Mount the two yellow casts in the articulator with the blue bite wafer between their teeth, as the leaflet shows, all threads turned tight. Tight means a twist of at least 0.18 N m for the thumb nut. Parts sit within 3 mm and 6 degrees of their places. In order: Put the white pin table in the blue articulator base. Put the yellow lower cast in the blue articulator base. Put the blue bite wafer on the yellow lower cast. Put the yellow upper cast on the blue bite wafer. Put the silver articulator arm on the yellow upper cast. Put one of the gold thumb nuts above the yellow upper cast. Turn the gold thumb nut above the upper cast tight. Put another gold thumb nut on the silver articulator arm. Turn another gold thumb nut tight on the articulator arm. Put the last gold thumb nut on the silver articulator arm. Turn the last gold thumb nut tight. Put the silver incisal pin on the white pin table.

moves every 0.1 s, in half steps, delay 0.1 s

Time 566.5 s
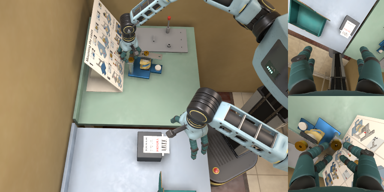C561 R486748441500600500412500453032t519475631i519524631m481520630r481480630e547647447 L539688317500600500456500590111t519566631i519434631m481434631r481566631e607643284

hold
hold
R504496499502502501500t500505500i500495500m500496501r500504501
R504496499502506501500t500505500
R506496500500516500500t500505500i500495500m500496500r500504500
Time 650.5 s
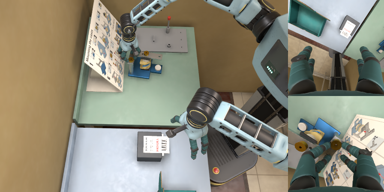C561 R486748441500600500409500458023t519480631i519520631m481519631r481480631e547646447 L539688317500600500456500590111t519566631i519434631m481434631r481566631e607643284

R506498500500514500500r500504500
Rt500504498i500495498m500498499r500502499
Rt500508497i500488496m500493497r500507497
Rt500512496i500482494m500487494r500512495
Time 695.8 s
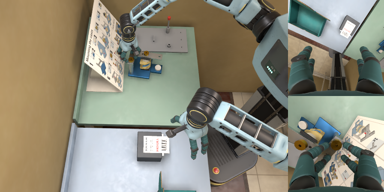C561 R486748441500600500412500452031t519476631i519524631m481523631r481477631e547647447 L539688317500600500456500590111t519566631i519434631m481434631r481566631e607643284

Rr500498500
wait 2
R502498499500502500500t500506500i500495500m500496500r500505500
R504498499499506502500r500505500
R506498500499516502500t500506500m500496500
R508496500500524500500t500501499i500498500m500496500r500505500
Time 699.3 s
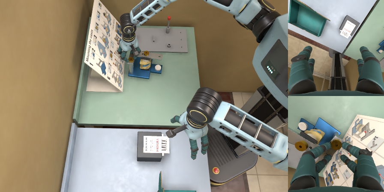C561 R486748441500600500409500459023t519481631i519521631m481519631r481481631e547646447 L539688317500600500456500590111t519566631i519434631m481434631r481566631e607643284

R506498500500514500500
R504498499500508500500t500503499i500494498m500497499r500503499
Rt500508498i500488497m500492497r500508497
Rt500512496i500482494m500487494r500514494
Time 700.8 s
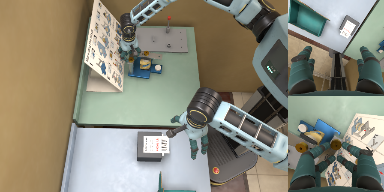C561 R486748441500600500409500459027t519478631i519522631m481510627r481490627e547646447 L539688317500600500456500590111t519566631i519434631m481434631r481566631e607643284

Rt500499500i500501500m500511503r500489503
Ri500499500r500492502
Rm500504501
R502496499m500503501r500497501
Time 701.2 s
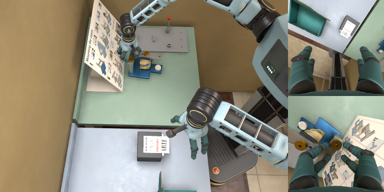C561 R486748441500600500412500453032t519476631i519524631m481521630r481478630e547647447 L539688317500600500456500590111t519566631i519434631m481434631r481566631e607643284

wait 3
R504498499500502500500t500505500i500495500m500496500r500505500
R504500499500506500500
R506500500500516500500m500495500r500505500
R508498500502524501500t500505500i500495500m500495500r500505500
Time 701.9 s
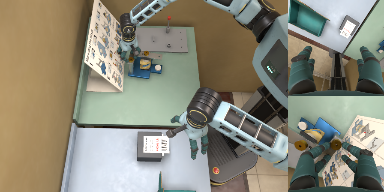C561 R486748441500600500411500454025t519480631i519521631m481521631r481479631e547647447 L539688317500600500456500590111t519566631i519434631m481434631r481566631e607643284

R506496500501522502500t500499500i500501500m500496500r500505500
R506498500499514502500t500501500i500499500m500498500r500502500
R504498499500506500500t500504498i500493498m500495498r500505498
R504498499t500509497i500486496m500490496r500510496
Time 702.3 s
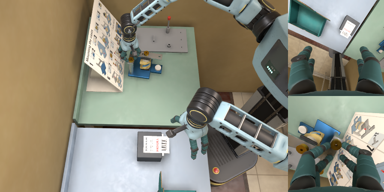C561 R486748442499600500406500465024t519480631i519521631m481517631r481484631e547646446 L539688317500600500456500590111t519566631i519434631m481434631r481566631e607643284

Rt500511496i500482494m500486494r500514494
Ri500484494
Rt500511496i500483493
hold
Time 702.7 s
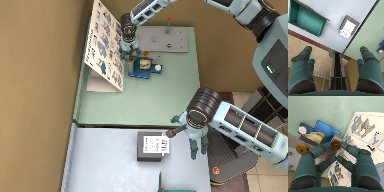C561 R486749442500600500406500466019t519482630i519518631m481507627r481494627e547646446 L538688317500600500456500590111t519566631i519434631m481434631r481566631e607643284

hold
R504496499500498500500t500506498i500492497m500498499r500502499
R504496499500496500500t500499500i500501500m500501500r500500501
R502496499500488500500t500498500i500502500m500502500r500498500
R501498498500482500500t500496500i500504500m500504500r500496500
R501498498500480500500t500495500i500504500m500504500r500495500
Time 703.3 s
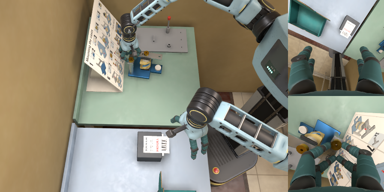C561 R486748441500600500408500462024t519480630i519521631m481508627r481493628e547646446 L539688317500600500456500590111t519566631i519434631m481434631r481566631e608643284

R501498498500482500500
R501498498499488502500t500499500i500501500m500508502r500491502
Rm500509503r500490503
Rt500500501m500510504r500490503
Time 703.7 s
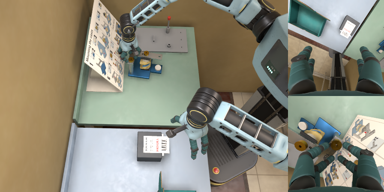C561 R486749441500600500411500453031t519476631i519524631m481512627r481488628e547647447 L539688317500600500456500590111t519566631i519434631m481434631r481566631e607643284

R504496499r500492502
Rm500505501
hold
Rm500502500
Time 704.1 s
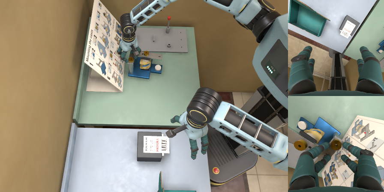C561 R485748441499600500412500453031t519476631i519524631m481523631r481477631e547646447 L539688317500600500456500590111t519566631i519434631m481434631r481566631e607643284

Rt500506500i500495500m500496501r500504501
R504498499500502500500
R504498499500508500500t500506500i500495500m500496500
R506498500500516500500t500501500i500499500m500494500r500506500
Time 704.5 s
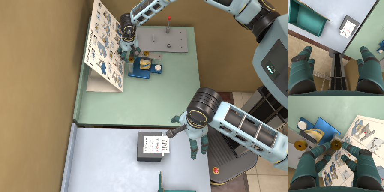C561 R486749441500600500411500454023t519481632i519521631m481520631r481480632e547646447 L539688317500600500456500590111t519566631i519434631m481434631r481566631e607643284

R506498500500524500500t500504498i500495498m500495498r500505498
R506498500500522500500t500508497i500488496m500490496r500510496e498504499
Rt500512496i500483494m500486494r500514494
R504498499500506500500t500511496
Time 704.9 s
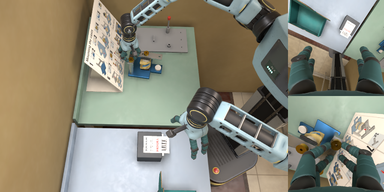C561 R486749442500600500406500465020t519482631i519519631m481511628r481489629e547646447 L539688317500600500456500590111t519566631i519434631m481434631r481566631e607643284

Rt500512496i500483494m500491497r500509497
hold
Rr500504498
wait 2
Rt500506498i500491497m500498499r500502499
R502496499500496500500t500499500i500499500m500501500r500500501
R502496499500490500500t500498500i500502500m500502500r500498500
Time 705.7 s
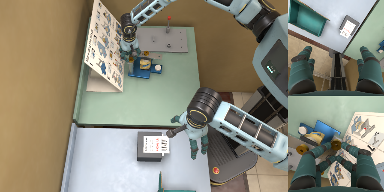C561 R486749442500600500406500466020t519482631i519519631m481506627r481493627e547646447 L539688317500600500456500590111t519566631i519434631m481434631r481566631e607643284

R501498498500482500500t500496500i500504500m500504500r500496500
R501498498500480500500t500494500i500506500m500510502r500490502
R501498496500480500500i500506500m500512503r500488503
Rt500498500i500502500m500512503r500488503
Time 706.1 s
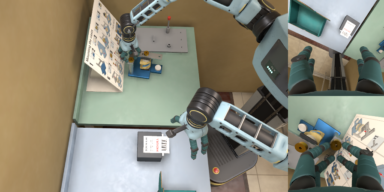C561 R486749441500600500411500455032t519476631i519524631m481514629r481486629e547647447 L539688317500600500456500590111t519566631i519434631m481434631r481566631e607643284

hold
Ri500498500m500505501r500495501
Rm500503501r500497501
Ri500499500
hold
Rm500501500r500499500
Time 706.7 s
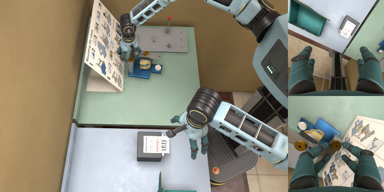C561 R486749441500600500412500453031t519476631i519524631m481523631r481477631e547647447 L539688317500600500456500590111t519566631i519434631m481434631r481566631e607643284

Rt500505500i500495500m500495500r500506500
R504496501502502501500
R504496501502506501500t500505500i500495500m500495500
R506496500500516500500t500505500i500495500m500495500r500505500
R508496500500524500500t500502499i500497499m500497499r500503499
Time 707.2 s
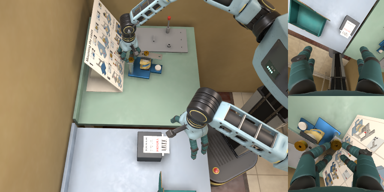C561 R486748441500600500410500456023t519481631i519520631m481518631r481483631e547647447 L539688317500600500456500590111t519566631i519434631m481434631r481566631e607643284

R506498500500520500500t500506498i500490497m500492497r500509497
R504498499t500509496i500484494m500487495r500514494
Rt500510496i500483493m500487494r500514494
Rt500511496i500483493m500489495r500511495
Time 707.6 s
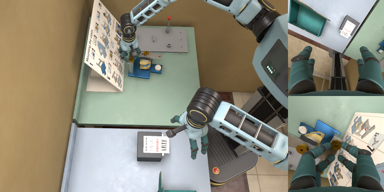C561 R486749441500600500407500464020t519482631i519519631m481509628r481492628e547646447 L539688317500600500456500590111t519566631i519434631m481434631r481566631e607643284

Ri500483494m500494498r500506498
R504496499
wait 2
Rt500505499i500491498m500497499r500503499
R502496499499496502500t500499500i500500499m500500499r500500499
R502496499499490502500t500498500i500502500m500502500r500498500
R501498498500482500500t500496500i500504500m500504500r500496500
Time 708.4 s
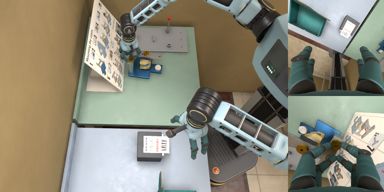C561 R486748441500600500407500464021t519482631i519519631m481507628r481494628e547646447 L538688317500600500456500590111t519566631i519434631m481434631r481566631e608643284

R501498498500480500500t500495500i500505500m500510502r500489502
R501498498500480500500t500494500i500505500m500512502r500487502
Rt500498501i500502500m500511503r500487503
Rm500508502r500491502
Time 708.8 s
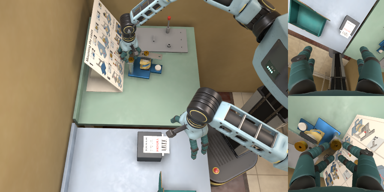C561 R485748441500600500412500453033t519475631i519524631m481517629r481484629e547647447 L538688317500600500456500590111t519566631i519434631m481434631r481566631e607643284

R504496499500498500500t500501500i500499500
Rr500497501
hold
Rm500501500
R502498499m500501500r500499500
hold
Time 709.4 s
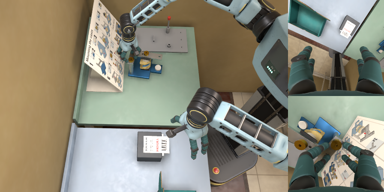C561 R485748441500600500413500452031t519476631i519524631m481523631r481477631e547647447 L539688317500600500456500590111t519566631i519434631m481434631r481566631e607643284

Rt500505500i500495500m500496500r500505500
R504498499500502500500
R504500499500508500500i500495500
R506500500500516500500t500505500i500495500m500496500r500505500
R508498500500524500500t500499500i500499500m500496500r500505500
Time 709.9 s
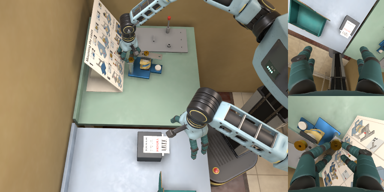C561 R485749441500600500411500454024t519480631i519520631m481520631r481481631e547647447 L539688317500600500456500590111t519566631i519434631m481434631r481566631e607643284

R508498500500522500500t500499500m500496500
R506498500500516500500t500504499i500493498m500496499r500505498
Rt500509497i500486495m500491496r500509496
Rt500512496i500481493m500487494r500514494
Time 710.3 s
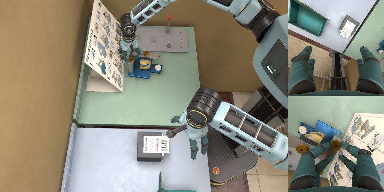C561 R486749441500600500406500465021t519482631i519519631m481514630r481488630e547646447 L538688317500600500456500590111t519566631i519434631m481434631r481566631e607643284

hold
Rt500511496i500482493m500492497
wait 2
R504496499502498501500t500505498i500491497m500498499r500502499
R502496499502494501500t500499500i500499500m500500499r500501500
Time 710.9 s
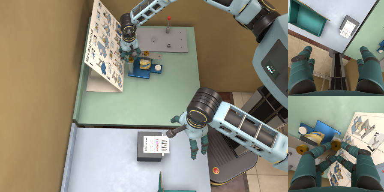C561 R486749441500600500406500465020t519482630i519519631m481507627r481495627e547646447 L538688317500600500456500590111t519566631i519434631m481434631r481566631e608643284

R502496499500488500500t500498500i500502500m500502500r500498500
R501498498500484500500t500496500i500504500m500504500r500496500
R501498498499482502500t500495500i500505499m500509501r500489501
R501498498499482502500t500495501i500505500m500511503r500487503
